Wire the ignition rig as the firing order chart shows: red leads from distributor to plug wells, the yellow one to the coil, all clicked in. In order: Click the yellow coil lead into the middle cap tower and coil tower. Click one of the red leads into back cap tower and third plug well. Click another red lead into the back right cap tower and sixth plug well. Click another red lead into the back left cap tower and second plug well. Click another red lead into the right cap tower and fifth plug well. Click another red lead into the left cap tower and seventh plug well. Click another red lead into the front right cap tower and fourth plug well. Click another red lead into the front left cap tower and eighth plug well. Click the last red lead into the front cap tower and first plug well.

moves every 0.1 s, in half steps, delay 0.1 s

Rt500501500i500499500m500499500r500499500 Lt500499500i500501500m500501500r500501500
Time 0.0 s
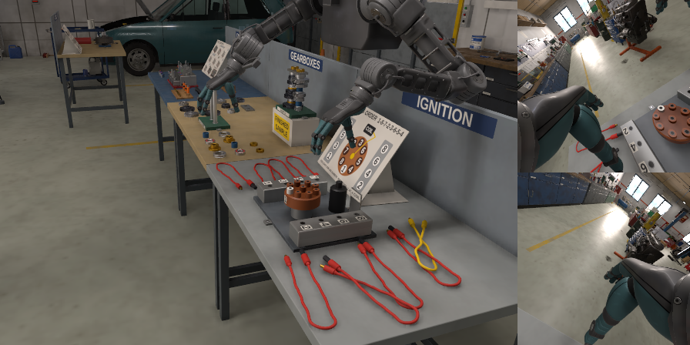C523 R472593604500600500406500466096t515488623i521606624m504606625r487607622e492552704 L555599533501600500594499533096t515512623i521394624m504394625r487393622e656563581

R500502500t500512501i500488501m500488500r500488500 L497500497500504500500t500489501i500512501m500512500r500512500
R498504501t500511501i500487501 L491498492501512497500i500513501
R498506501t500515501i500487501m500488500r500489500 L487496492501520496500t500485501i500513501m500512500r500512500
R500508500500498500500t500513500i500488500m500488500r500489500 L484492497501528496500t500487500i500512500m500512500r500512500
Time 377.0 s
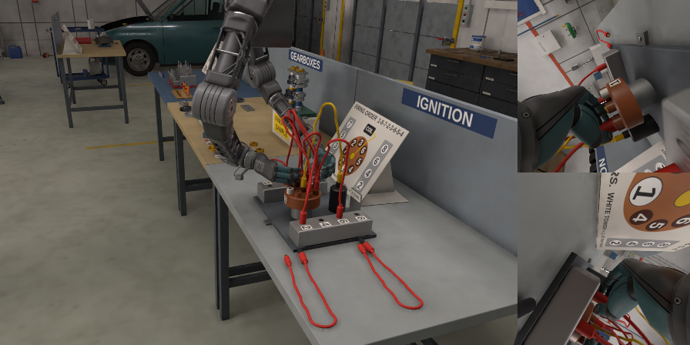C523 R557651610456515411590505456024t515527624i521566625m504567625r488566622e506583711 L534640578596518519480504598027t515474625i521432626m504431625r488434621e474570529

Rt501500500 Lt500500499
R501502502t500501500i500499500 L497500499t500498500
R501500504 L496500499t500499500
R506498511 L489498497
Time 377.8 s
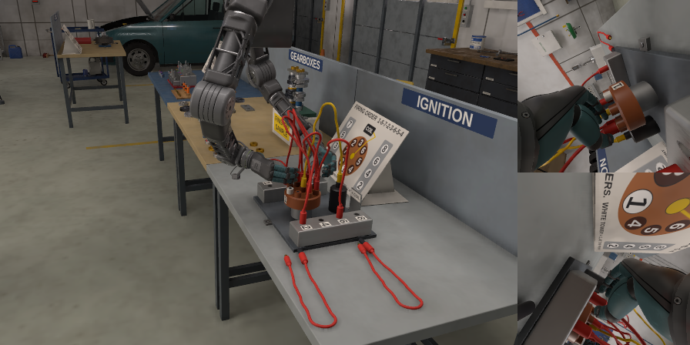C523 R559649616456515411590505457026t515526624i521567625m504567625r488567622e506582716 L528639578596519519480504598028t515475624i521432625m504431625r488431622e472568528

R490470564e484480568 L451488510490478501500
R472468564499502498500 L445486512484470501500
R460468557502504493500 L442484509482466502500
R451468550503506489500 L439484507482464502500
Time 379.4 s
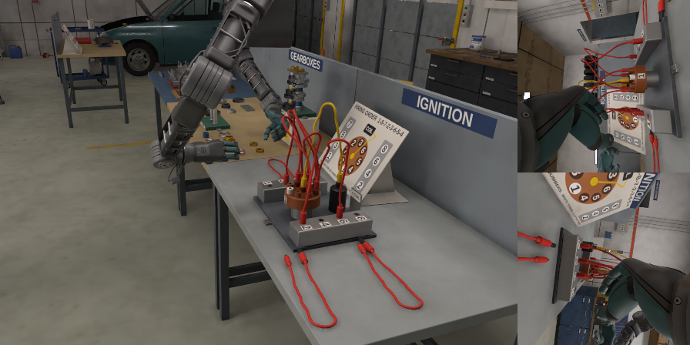C523 R509627644452547426575478438026t515526624i521567625m504567625r488567622e475555758 L475626583548541578415543530028t515475624i521432625m504431625r488431622e471551510

R404476504510514478500 L430482498482464491500
R402476503510514478500 L428482498482464491500
R398476502512514477500 L428482498482464491500
R396476498512516477500 L426480499482464491500
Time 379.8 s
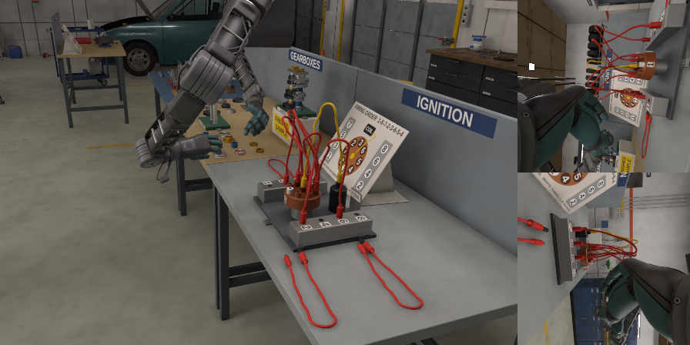C523 R491624644454559433566472430026t515526624i521567625m504567625r488567622e469547762 L462623583533548582414550505028t515475624i521432625m504431625r488431622e472548508

R396476498511516475500 L426480499484464489500
R394478497511516475500 L425480497484464489500
R391478496513516477500 L423482496482466489500
R403480494512516479500 L432482497484470489500e491482492
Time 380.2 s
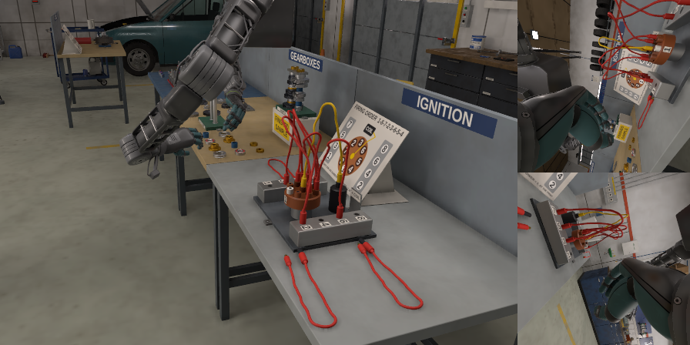C523 R470620644459571444553469421026t515526624i521567625m504567625r488567622e465541764 L446619582516556581420555478028t515475624i521432625m504431625r488431622e472545506

R426482493509512482500e525506506 L447486498486476490500
R442488496506510485500e535514503 L460490499489480493500
R446490497506508487500 L464492499492484494500
R436490496508510485500 L455488498489482493500
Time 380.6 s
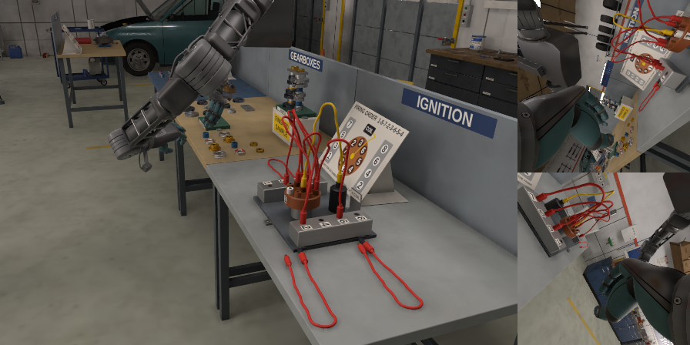C523 R454616643465580452541468415026t515526624i521567625m504567625r488567622e471543765 L434617581507563577429558459028t515475624i521432625m504431625r488432622e470542505

R411484493511514482500 L439484499486476488500
R393480489513520477500 L423482496480470485500
R384478487515520474500 L419480497479468486500
R384478487515520474500 L419480497479468486500
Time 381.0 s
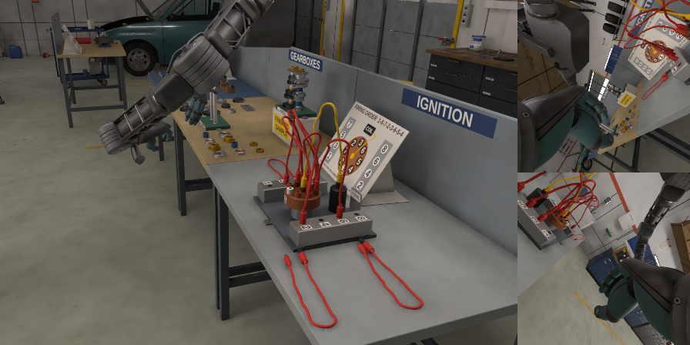C523 R438614642471588462529470409026t515526624i521567625m504567625r488567622e467548761 L422614580500571571442558442028t515475624i521432625m504431625r488432622e468540505

R384478485515520474500e441520460 L418480495478468484500
R388478484515522474500e437518455 L417480496478470484500
R387478482515522474500e431514449 L415480496476472485500
R389480482515522474500 L415480496475472483500
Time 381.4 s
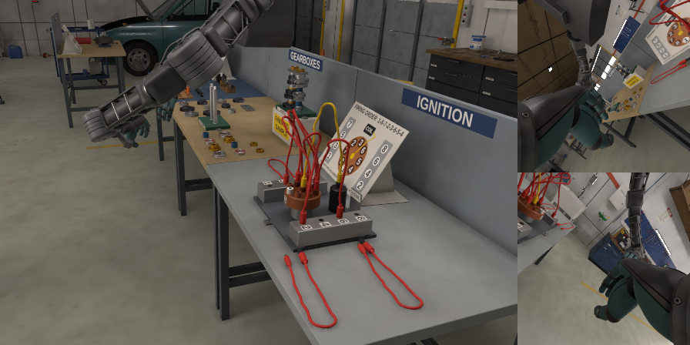C523 R415610640484595475510476403026t515526624i521567625m504567625r488567622e455551752 L405610579495581558463553424028t515475624i521432625m504431625r488432622e463537506

R388482480515522474500 L416482494475472483500
R390482479515522476500 L416482494474472483500
R394482478515522476500 L416484494474474483500
R400482478513522477500 L416482494472476484500
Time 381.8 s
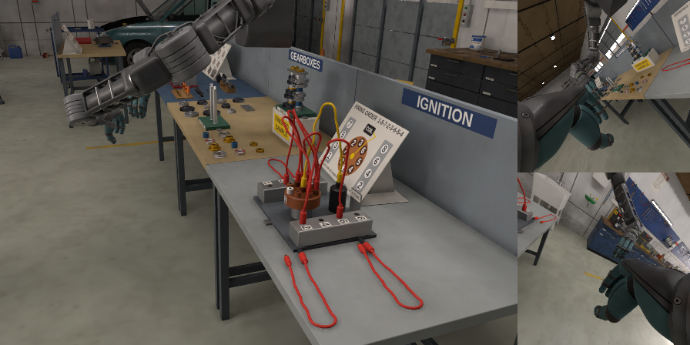C523 R394607636499599486492486401026t515526624i521567625m504567625r488567622e441553739 L388607577496591542485541410028t515475624i521432625m504431625r488432622e455534509

R404482477513522477500 L418486493471478482500
R412484476513520481500 L420486493469478483500
R420484474510514486500 L421488490467478483500
R437486474506510492500 L427490490468480485500
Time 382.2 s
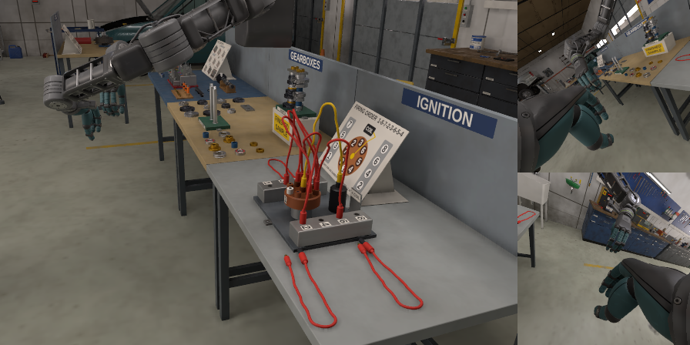C523 R375603631513599494477498403026t515526624i521567625m504567625r488567622e429550724 L372605575503597523504523403028t515475624i521432625m504431625r488432622e444529516

R456488474 L436494490470484487500
R478490478 L451500491475488489500
R502494480 L463502489480492492500
R513496483 L476504491488496496500
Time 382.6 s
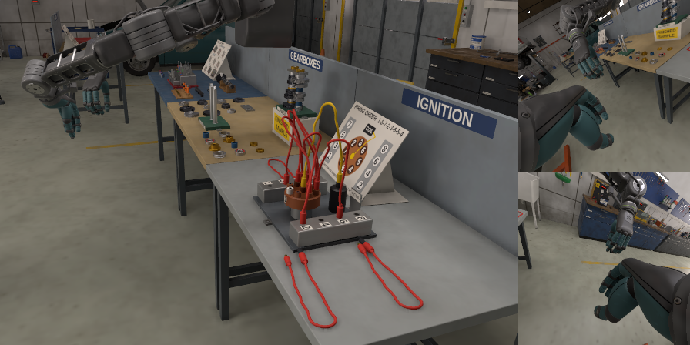C523 R368601626516599496474500404026t515526624i521567625m504567625r488567622e425548717 L359604572512599504516502401028t515475624i521432625m504431625r488432622e434526525

hold
R504500499500500500500 L497502499
R500500500
L500500500
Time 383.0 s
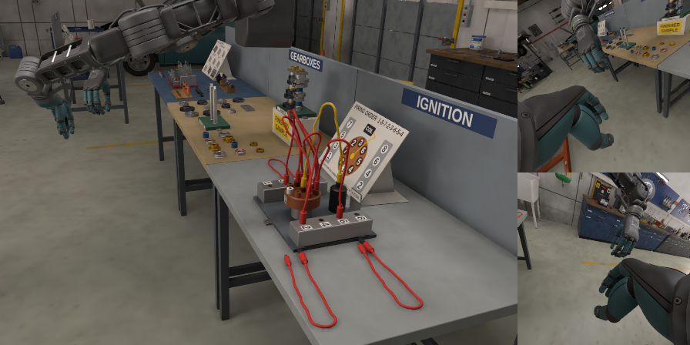C523 R369600625516599496474500403026t515526624i521567625m504567625r488567622e425548717 L358604571513599502516500401028t515475624i521432625m504431625r488432622e433526527

hold
B500500503
B500500508
B499500515
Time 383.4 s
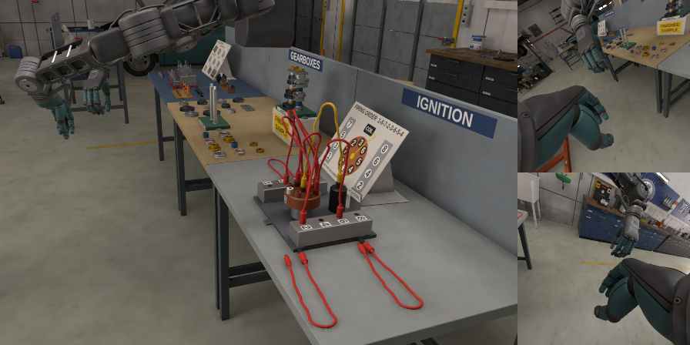C523 R369600624516599496475500403026t515526624i521567625m504567625r488567622e425548717 L358604570512599502517500401028t515475624i521432625m504431625r488432622e434526526

B499500522
B499499529
B499499536
B498500542
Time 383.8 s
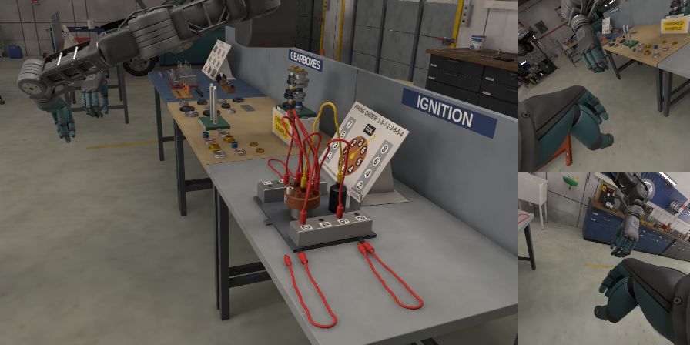C523 R371600612516599497484500401026t515526624i521567625m504567625r488567622e419548711 L365604558512599503526500403028t515475624i521432625m504431625r488432622e443526521

B498500548
R502500499 B498499553
B497500559
B497500564
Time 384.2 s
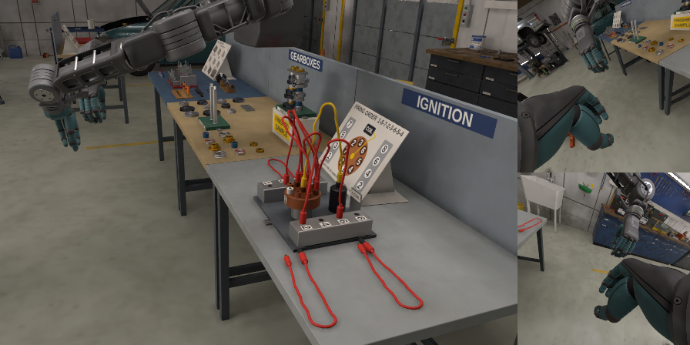C523 R376600595516599500497500400026t515526624i521567625m504567625r488567622e410548698 L377604540511599505538500408028t515475624i521432625m504431625r488432622e461526514

B497500569
B497500573
B496500577
B495500581
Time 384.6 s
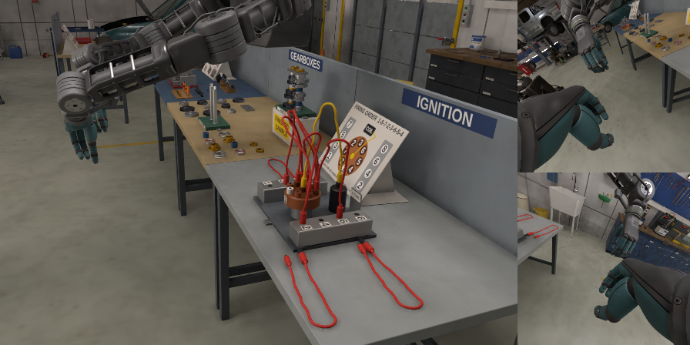C523 R388600570516599503517500401026t515526624i521567625m504567625r488567622e400548678 L400604516510599507556500417028t515475624i521432625m504431625r488432622e488526508

B495501584
B495501586
B496501588
B496502590
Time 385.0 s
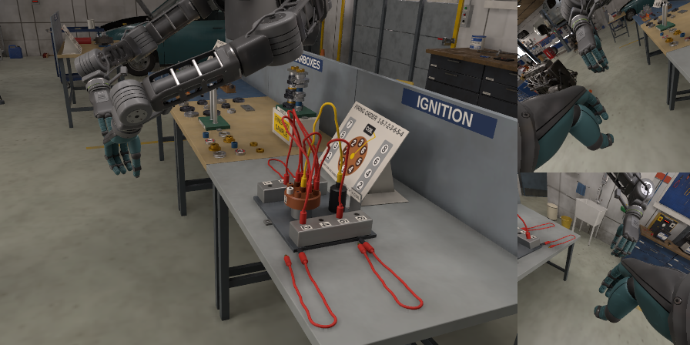C523 R412600542515599507543500410026t515526624i521567625m504567625r488567622e395548652 L438604493508599510576500436028t515475624i521432625m504431625r488432622e521526508

B495502592
B495502592
B495503592
B496503591
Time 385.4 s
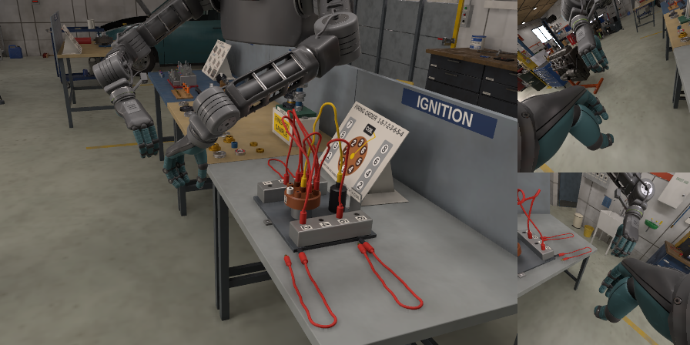C523 R438600523513599510562500422026t515526624i521567625m504567625r488567622e397548623 L474604482506599511589500454028t515475624i521432625m504431625r488432622e555526516

B496503590
B496503589
B497504587
B497504584
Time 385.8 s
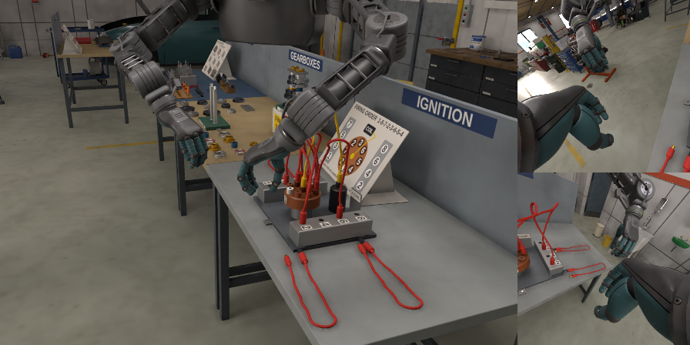C523 R471600509510599513580500440026t515526624i521567625m504567625r488567622e406548596 L516604478503599512598500478028t515475624i521432625m504431625r488432622e586526532

B497503581
B497503578
B499503574
B499503569
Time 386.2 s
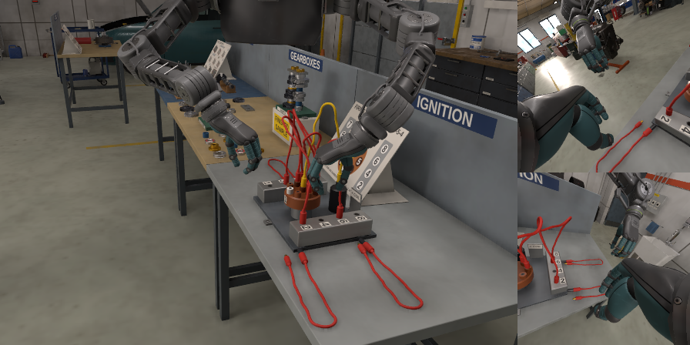C523 R502600504507599515591500459026t515526624i521567625m504567625r488567622e419548574 L553604484500599512600500500028t515475624i521432625m504431625r488432622e609526551

B499503564
B499503559
B499502554
B499502549
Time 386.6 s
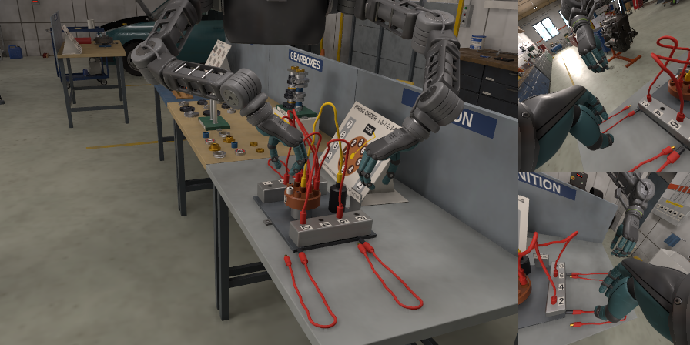C523 R526600504504599516597500475026t515526624i521567625m504567625r488567622e433548559 L580604493498599512599500517028t515475624i521432625m504431625r488432622e624526569

B499502542
B500501536
B500501529
B500501523
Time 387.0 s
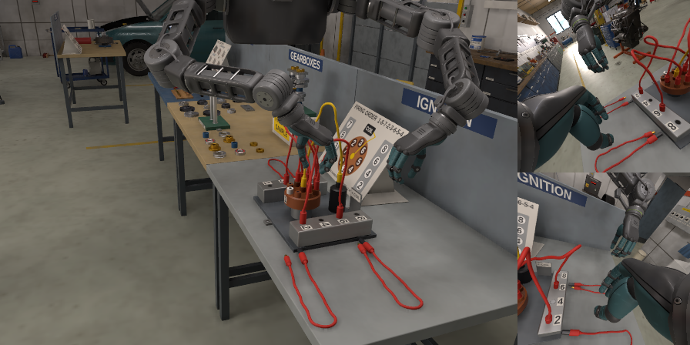C523 R541600506502599516599500485026t515526624i521567625m504567625r488567622e442548551 L595604501496599512596500527028t515475624i521432625m504431625r488432622e631526581

B500501516
B500500509
hold
hold
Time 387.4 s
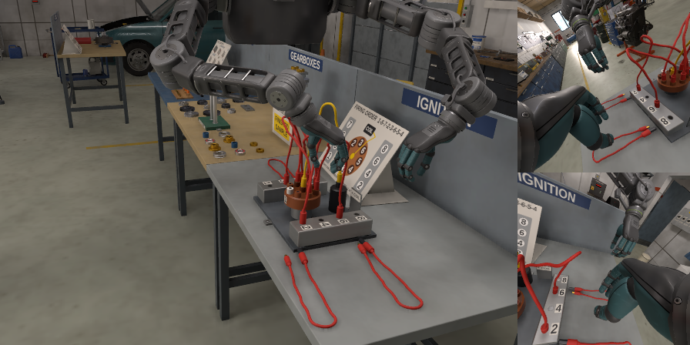C523 R545600507502599516599500488026t515526624i521567625m504567625r488567622e445548549 L599604503496599512595500530028t515475624i521432625m504431625r488432622e633526585

hold
hold
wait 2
R500504500 L500504500
R500514500e500514500 L500514500e500514500
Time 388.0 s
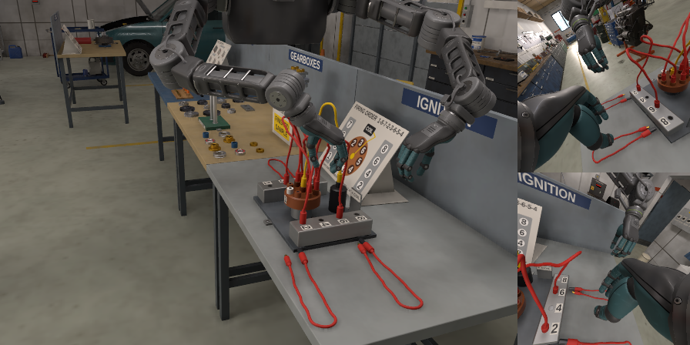C523 R545600507502599516599500488026t515526624i521567625m504567625r488567622e445548549 L599604503496599512595500530028t515475624i521432625m504431625r488432622e633526584

R500528500e500528500 L500528500e500528500
R500540500e500540500 L500540500e500540500
R500546500e500544500 L500546500e500544500
R500556500e501550502 L500556500e497552499
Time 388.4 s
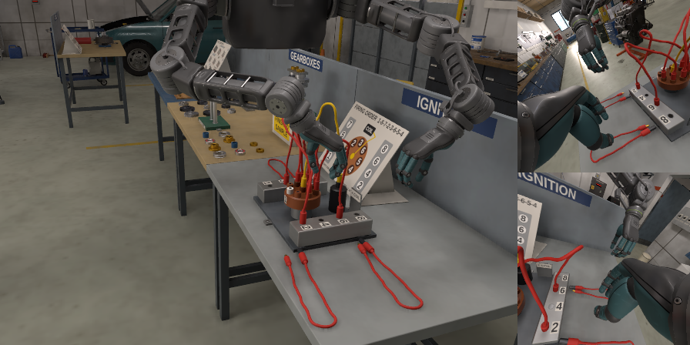C523 R545607507502599516599500488026t515526624i521567625m504567625r488567622e445555549 L599610503496599512595500530028t515475624i521432625m504431625r488432622e632533584

R500556500e501550502 L500556500e497552499
R500550500e501548502 L500550500e500548500
R500544500e500546500 L500542500e501544502
R500544500e500544500 L500544500e500544500
